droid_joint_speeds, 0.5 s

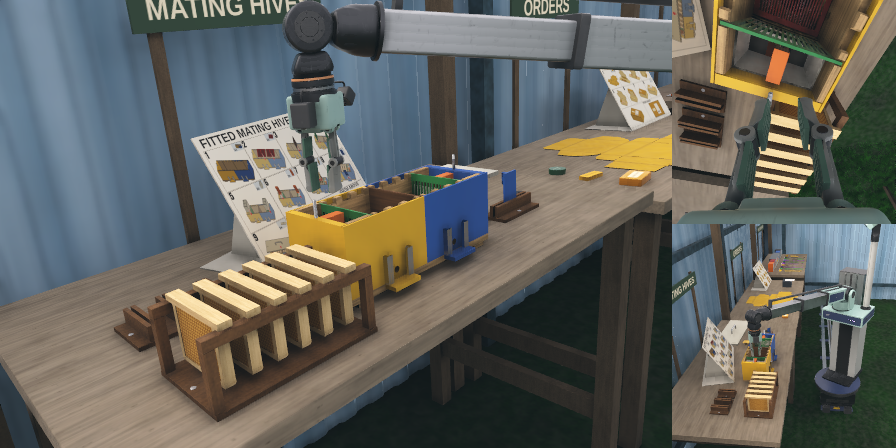R joints 5 98 277 277 0 -98 -53, 1051 -84 202, 0 0 -100, -75 66 0, 27. Torso joints 644. Camera 1206 748 408, -19 -93 -31, -97 23 -10

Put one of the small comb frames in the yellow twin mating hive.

[-0.07, -0.03, 0.013, 0.013, 0.00, 0.03, -0.99, 0.72, 0.000]
